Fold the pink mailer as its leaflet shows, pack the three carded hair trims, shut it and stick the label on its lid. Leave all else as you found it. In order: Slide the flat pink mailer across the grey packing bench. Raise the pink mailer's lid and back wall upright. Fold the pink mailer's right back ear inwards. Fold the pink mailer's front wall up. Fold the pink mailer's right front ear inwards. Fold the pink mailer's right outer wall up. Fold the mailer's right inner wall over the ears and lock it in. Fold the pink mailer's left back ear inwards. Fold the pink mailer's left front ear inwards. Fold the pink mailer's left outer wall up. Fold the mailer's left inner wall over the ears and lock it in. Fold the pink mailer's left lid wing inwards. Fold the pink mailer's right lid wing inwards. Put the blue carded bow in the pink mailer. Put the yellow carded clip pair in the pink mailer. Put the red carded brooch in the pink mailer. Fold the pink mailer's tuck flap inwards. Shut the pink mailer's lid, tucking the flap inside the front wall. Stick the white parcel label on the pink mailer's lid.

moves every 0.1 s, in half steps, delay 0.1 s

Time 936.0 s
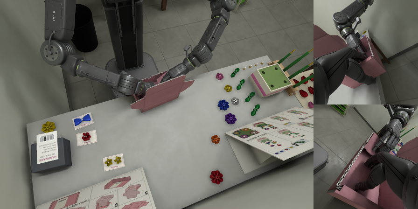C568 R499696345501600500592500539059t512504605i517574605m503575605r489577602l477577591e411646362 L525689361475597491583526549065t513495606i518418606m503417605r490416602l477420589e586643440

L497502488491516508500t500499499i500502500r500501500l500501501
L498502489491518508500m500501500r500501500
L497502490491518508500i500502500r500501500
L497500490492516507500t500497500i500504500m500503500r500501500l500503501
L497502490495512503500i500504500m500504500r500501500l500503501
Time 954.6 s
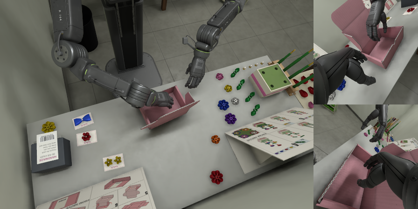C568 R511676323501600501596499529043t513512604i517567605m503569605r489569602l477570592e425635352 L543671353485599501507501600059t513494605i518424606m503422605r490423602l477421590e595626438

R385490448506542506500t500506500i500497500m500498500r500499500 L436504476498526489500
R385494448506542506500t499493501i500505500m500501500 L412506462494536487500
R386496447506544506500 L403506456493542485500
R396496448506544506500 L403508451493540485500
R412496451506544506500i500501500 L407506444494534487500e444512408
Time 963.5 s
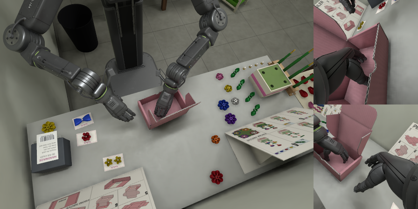C568 R475669316527594521562500422067t512499605i517579606m503579605r489580602l477575592e385632364 L514696327500600499543501590061t514496605i517423605m503421606r489422603l477422591e569640407

R388502547487520522500t500503500i500497500m500495500r500495500l499500499 L500390519500496500500t499493500i500510500m500511499r500511500l500511500
R386508525487518522500t500504500i500496500m500497500r500497500l499502498 L505390527500492500500t499496500i500507500m500508500r500508500l500504500
R388516493489516521500t500504500m500498500 L520416544500480500500t501484498i500508499m500504499l500502500
R390522469490514518500t501515499i500492500m500497500 L535448561500468500500t500500499i500502500m500501500l500502500
R391524456490514518500t500501500i500499500m500499500 L547474574502460499500t500497500i500503500m500504500r500503500
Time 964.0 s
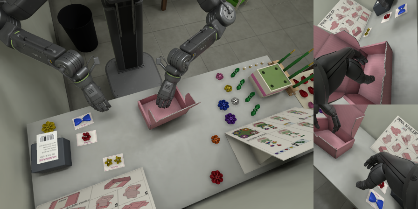C568 R452671323514599509550501414048t512509605i517569605m503570605r489570602l477569592e368621375 L514677331500600499538501592040t513487605i517435605m504433605r490434602l477432592e575633408

R392526453492514517500 L558484580503456501500t500490498i500507499m500505499l500503500
R396530456492514517500 L571486579503458501500t500500501i500501500m500501500
R405538459490512515500t500497500 L584484573503462501500t500495500i500503500m500502500
R434554472493508511500 L598482565502466499500t499506501i500497501m500500501e553474576
R464564487 L603480562502470499500e555462579
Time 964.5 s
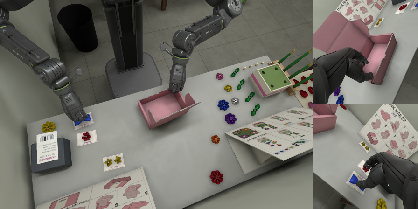C568 R429677313503600502542500409046t512510605i517568605m503568605r489569602l477571591e362614380 L527672346500600499510501599031t513481604i517439605m504436605r490437603l477435592e585633421

R488550496 L608480558502470499500t500504500
R498528501498502501500 L607478557502472499500
L607478557502472499500
L600478554502474499500
L571484539
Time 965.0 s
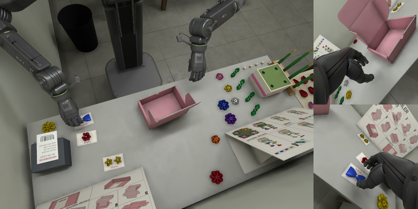C568 R425686311501600500540500408046t512510605i517568605m503568605r489569602l477571591e363617381 L548667357500600500489500599034t513484604i517438606m504437605r490437603l477435592e595625439

L537492522502490499500
hold
hold
L501500502500500500500
hold
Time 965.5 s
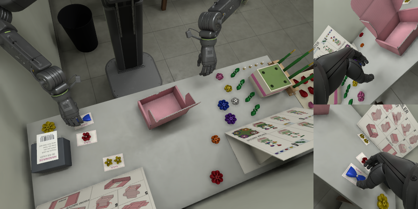C568 R425686311500600500539500408046t512510605i517568605m503568605r489569602l477571591e363617380 L557666362501600501480499598035t513484604i517438606m504437605r490437603l477435592e598621446

hold
hold
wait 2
R499496503
hold
hold
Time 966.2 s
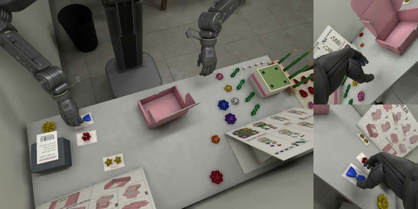C568 R425686311500600500539500408046t512510605i517568605m503568605r489569602l477571591e363617381 L558666362500600501481500598035t513484604i517438606m504437605r490437603l477435592e598621447

R499498503
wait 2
R498520501
R498538501
R497548499
R497544499500498500500
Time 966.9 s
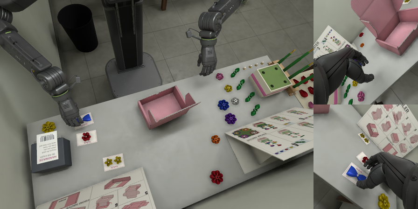C568 R425688311501600500539500408046t512510605i517568605m503568605r489569602l477571591e363618381 L558666362500600501481500598035t513484604i517438606m504437605r490437603l477435592e598621447

R498536501
R499528503
R499518503
R499512503
R498506501
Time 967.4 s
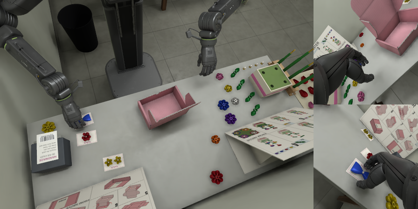C568 R424696311501600500540500408046t512510605i517568605m503568605r489569602l477571591e365623380 L558666362500600501481500598035t513484604i517438606m504437605r490437603l477435592e598621447

hold
hold
Rt500505500i500495500m500495500r500495500l500493500
hold
Rt500505500r500495500l500493500
Rt500504500i500495500m500495500r500495500l500494500 L498498501
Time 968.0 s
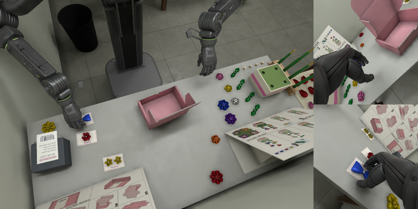C568 R424696310501600500540500408040t513513605i517566605m503565605r489566602l477566591e365623380 L558666362500600501481500598035t513484604i517438606m504437605r490437603l477435592e598621447

Rt500504500i500495500m500495500r500495500l500494500
Rt500504500i500495500r500495500l500494500
Rt500505500i500495500m500495500r500494500l500494500
Rt500505500i500495500m500495500r500497500l500495500
Rt500505500i500495500r500500499l500495500
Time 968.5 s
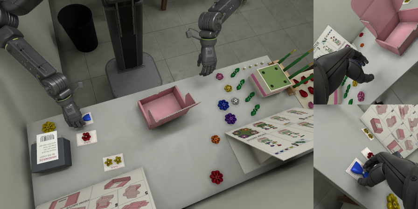C568 R424696310501600500540500408029t513519605i517561605m503559605r489560603l476557591e365623380 L557666362500600501481500598035t513484604i517438606m504437605r490437603l477435592e598621446

Rt500505500i500495500m500495500l500495500
Rt500505500i500494500m501500500l500495500
Rt500505500i500494500m500501500l501496500
Rt500506500i500494500m500501500l501495500
Rt500506500i500499500r500501501l500496500
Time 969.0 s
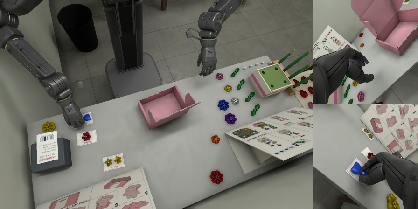C568 R424696311501600500540500408017t513525605i517553606m504555605r489560602l476550591e365623380 L557665362500600501481500598035t513484604i517438606m504437605r490437603l477435592e598621446

Rt500506500l500496500
Rt500505498i500495498m500498499l500502500
Rt500509497i500492498m500497499r500498500
Rt501513495i500489497m500496499
Rr500497499
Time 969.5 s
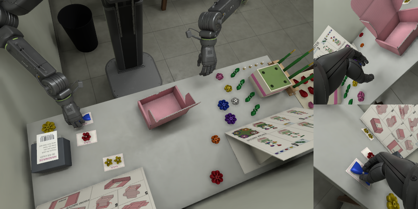C568 R424696311501600500540500408013t513528605i518552606m503555605r489560602l477548591e365623380 L557666362500600501481500598035t513484604i517438606m504437605r490437603l477435592e598621446

Rt501514495i500490497m500497499
Rr500498500l500499500
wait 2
R501490502
R502476503r500498499
R512450504
R524424509
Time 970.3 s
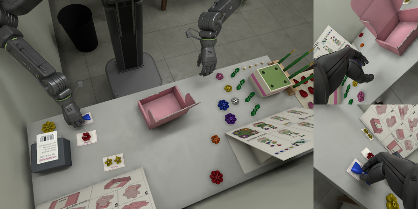C568 R424695311501600500540500408010t513530604i518551606m503554605r489557602l477548591e365622380 L557666362500600501481499598035t513484604i517438606m504437605r490437603l477435592e598621446

R537406510
R545402512
R561414517e511492479
R581434521e525514471
R600460526
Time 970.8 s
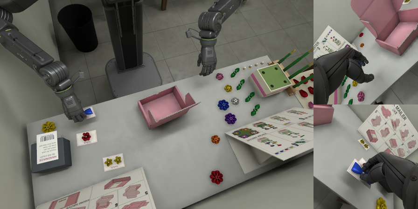C568 R433677313500600500540500408010t513530604i518550606m503554605r489556602l477548591e365618378 L557665362500600501481500598035t513484604i517438606m504437605r490437603l477435592e598621446

R613480528500498500500
R620492528
R621496530
R622498531500498500500
R622498531e594554455
